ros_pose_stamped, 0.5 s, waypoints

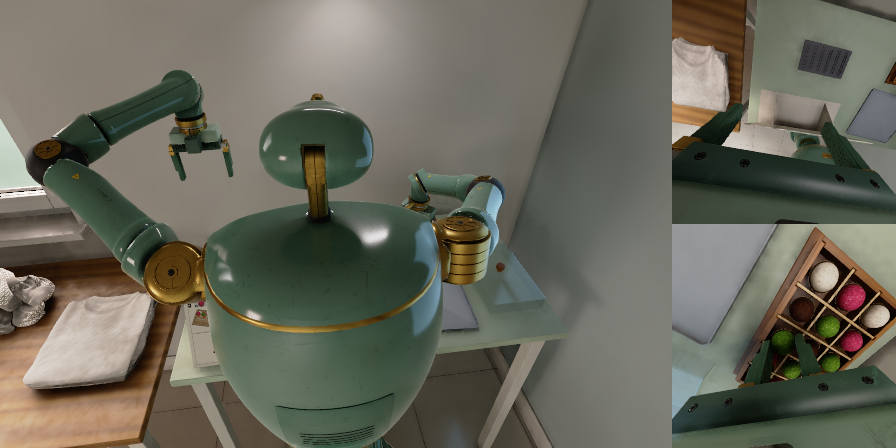R 556 -335 64, 0 1 -100, 66 75 1, 31. L 425 277 433, 0 0 -100, 0 -100 0, 110. Base. Camera -433 5 891, 79 -5 -61, -9 -100 -3
right_pose: {position: {x: 0.5560, y: -0.3355, z: 0.0640}, orientation: {x: 0.353, y: 0.935, z: 0.004, w: 0.001}}
right_gripper: {position: 0.0312}
left_pose: {position: {x: 0.4252, y: 0.2771, z: 0.4329}, orientation: {x: 1.000, y: 0.000, z: 0.002, w: 0.001}}
left_gripper: {position: 0.1100}
base: {forward: 0.0000, left: 0.0000, turn_left: 0.000}

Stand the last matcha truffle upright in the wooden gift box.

right_pose: {position: {x: 0.5558, y: -0.3353, z: 0.0451}, orientation: {x: 0.354, y: 0.935, z: 0.000, w: 0.005}}
right_gripper: {position: 0.0282}
left_pose: {position: {x: 0.4252, y: 0.2771, z: 0.4330}, orientation: {x: 1.000, y: 0.000, z: 0.002, w: 0.001}}
base: {forward: 0.0000, left: -0.0001, turn_left: 0.000}
